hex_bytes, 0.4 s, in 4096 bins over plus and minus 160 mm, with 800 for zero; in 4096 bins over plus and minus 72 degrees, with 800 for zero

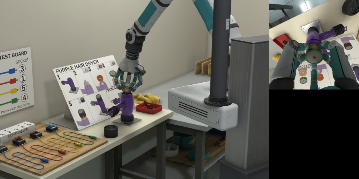R -38 536 1981, -16 97 17, -92 -21 32, 46, tips 0 -31 146, 29 -10 146, 19 26 146, -18 25 146, -29 -9 146. Camera 706, 0 27 96, 100 0 0

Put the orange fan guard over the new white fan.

8187DA86D85682B7FFCD08007F180180D7FF80080A8168157F580E80D800800800
